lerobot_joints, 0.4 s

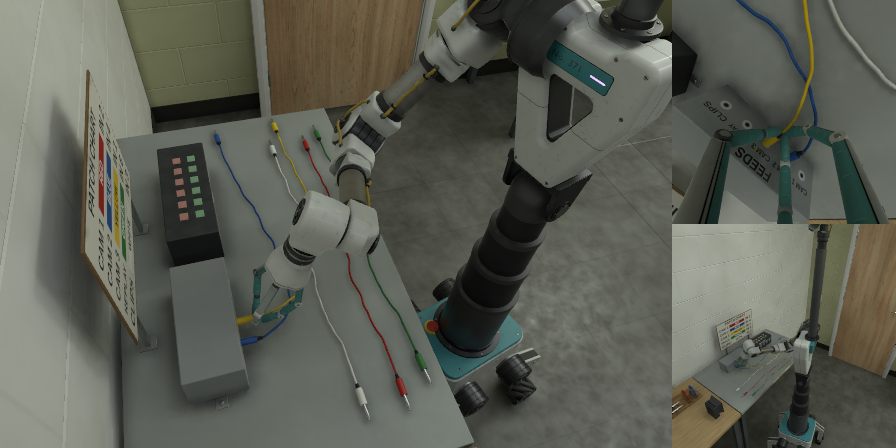R joints 31 22 -53 108 15 -99 -39, 590 -102 45, 40 -10 -91, -2 99 -12, 4, tips 0 -11 199, 8 5 199, -2 4 198. Torso joints 402. Base. Camera 735 369 920, -35 -53 -77, -86 51 4
{"j1.pos": 31.4, "j2.pos": 21.6, "j3.pos": -52.7, "j4.pos": 107.8, "j5.pos": 15.2, "j6.pos": -99.0, "j7.pos": -39.3, "grip.pos": 2, "thumb_x.pos": 0.0, "thumb_y.pos": -11.4, "thumb_z.pos": 198.6, "index_x.pos": 8.0, "index_y.pos": 4.8, "index_z.pos": 198.7, "middle_x.pos": -2.0, "middle_y.pos": 3.5, "middle_z.pos": 198.3, "t1.pos": 402.4, "forward.pos": 0.0, "left.pos": 0.0, "turn_left.pos": 0.0}

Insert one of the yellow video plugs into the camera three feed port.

{"j1.pos": 31.3, "j2.pos": 21.6, "j3.pos": -52.8, "j4.pos": 107.9, "j5.pos": 15.1, "j6.pos": -99.0, "j7.pos": -39.2, "grip.pos": 17, "thumb_x.pos": 0.0, "thumb_y.pos": -21.8, "thumb_z.pos": 199.5, "index_x.pos": 18.6, "index_y.pos": 11.0, "index_z.pos": 199.6, "middle_x.pos": -18.5, "middle_y.pos": 11.0, "middle_z.pos": 199.2, "t1.pos": 402.4, "forward.pos": -0.2, "left.pos": 0.0, "turn_left.pos": 0.0}
